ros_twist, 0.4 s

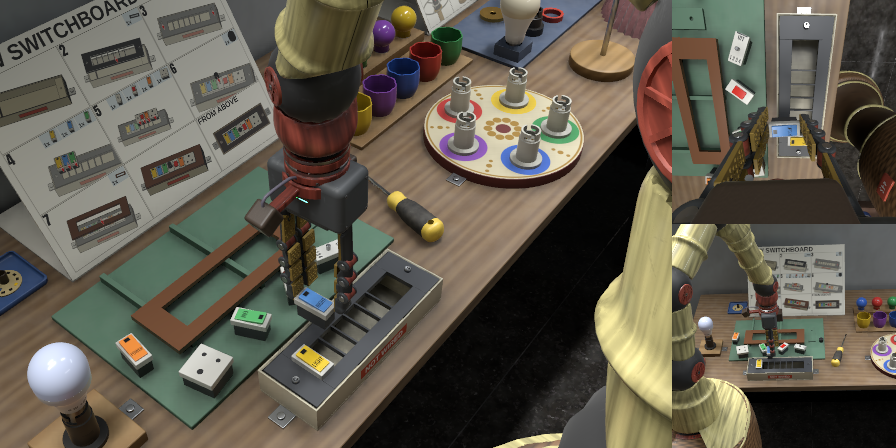R 455 -165 885, 1 -1 -100, -99 -15 -1, 43. Camera 27 243 1533, 51 -52 -68, -72 -69 -1

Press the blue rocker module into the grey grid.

twist: {linear: {x: -0.062, y: 0.034, z: -0.021}, angular: {x: 0.01, y: 0.00, z: -0.11}}
gripper: {position: 0.034}
